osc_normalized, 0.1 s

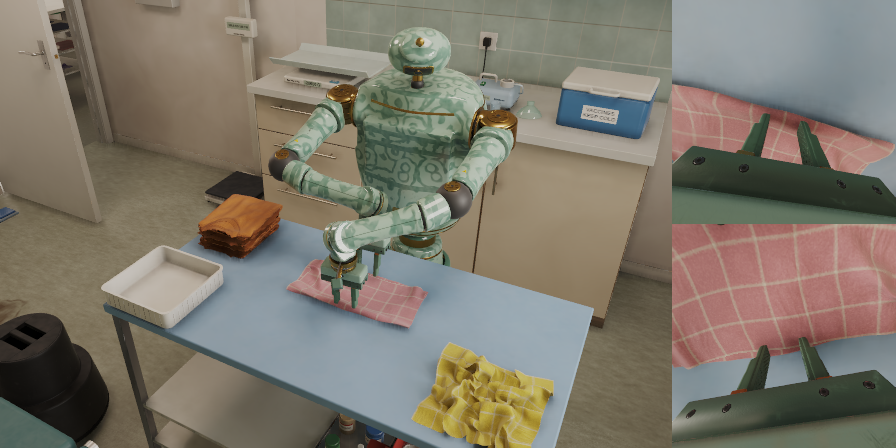R 411 13 26, 7 0 -100, 8 -100 1, 41. L 563 27 27, -9 -1 -100, 9 -100 0, 39. Base. Camera 1613 611 1001, -74 -43 -52, -49 87 -2

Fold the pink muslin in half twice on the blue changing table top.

[-0.008, 0.003, -0.013, 0.000, 0.000, 0.000, 0.25, 0.000, 0.001, -0.013, -0.005, -0.018, 0.000, 0.29, 0.000, 0.000, 0.000]
